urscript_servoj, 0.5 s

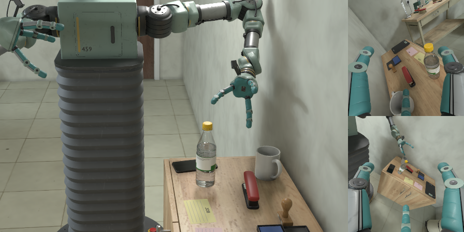R joints 68 37 -28 95 -93 108 -158, 472 -108 472, -14 91 -39, 99 13 -4, 142, tips 0 -82 147, 71 41 147, -71 41 147. L joints 64 110 -104 122 -111 -23 -69, 381 460 251, 90 -33 -29, -32 -94 9, 142, tips 0 82 147, 71 -41 147, -71 -41 147. Torso joints 432. Camera 1843 121 815, -92 8 -38, 8 100 1
servoj([1.1884, 0.6383, -0.4850, 1.6497, -1.6202, 1.8833, -2.7602]) # right
rq_move(0) # right
set_thumb([0.000, -0.082, 0.147]) # right
set_index([0.071, 0.041, 0.147]) # right
set_middle([-0.071, 0.041, 0.147]) # right
servoj([1.1223, 1.9239, -1.8136, 2.1361, -1.9375, -0.4046, -1.1957]) # left
rq_move(0) # left
set_thumb([0.000, 0.082, 0.147]) # left
set_index([0.071, -0.041, 0.147]) # left
set_middle([-0.071, -0.041, 0.147]) # left
set_torso([0.432])

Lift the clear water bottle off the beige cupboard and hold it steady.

servoj([1.1878, 0.6394, -0.4835, 1.6513, -1.6191, 1.8836, -2.7597]) # right
servoj([1.0325, 1.5785, -2.2347, 1.9742, -1.5274, -1.0894, -1.4578]) # left
